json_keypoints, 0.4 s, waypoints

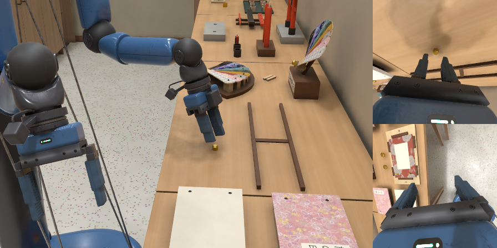R 355 -473 992, 31 -29 -91, -93 -30 -22, 94. L 493 42 865, 36 -15 -92, 39 92 0, 34. Base. Camera 679 -992 1435, -22 86 -46, 97 25 0
{"right": {"points": [317.9, -438.1, 1101.3, 407.6, -455.3, 1004.8, 301.8, -489.9, 980.0]}, "left": {"points": [449.1, 60.5, 975.4, 503.2, 67.4, 865.1, 482.2, 17.5, 865.0]}, "base": [0.0, 0.0, 0.000]}

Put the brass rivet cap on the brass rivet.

{"right": {"points": [317.9, -438.1, 1101.3, 407.6, -455.3, 1004.9, 301.9, -489.9, 980.0]}, "left": {"points": [457.9, 57.2, 949.6, 512.0, 64.0, 839.3, 491.0, 14.0, 839.3]}, "base": [0.2, -0.2, 0.000]}
